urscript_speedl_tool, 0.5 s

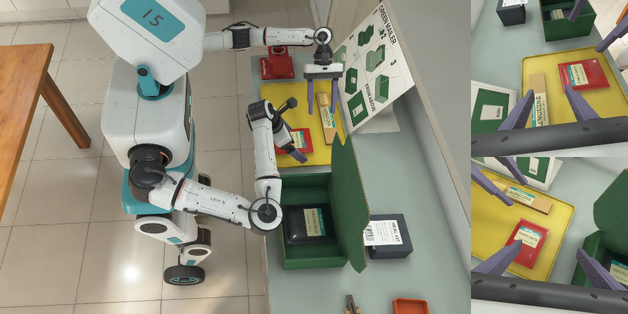R 162 1068 711, 48 87 15, 31 -1 -95, 124. L 274 1088 868, 2 77 -64, -100 -1 -3, 70. Base. Camera 1179, -3 85 53, 100 4 0

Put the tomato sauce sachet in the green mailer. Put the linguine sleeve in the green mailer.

speedl(in_tool([0.022, -0.145, 0.085, -0.27, 0.06, 0.45]), a=5) # right
rq_move(1) # right
speedl(in_tool([-0.061, -0.065, -0.016, -0.01, 0.03, 0.01]), a=5) # left
rq_move(110) # left
set_base([0.000, 0.000, 0.000])
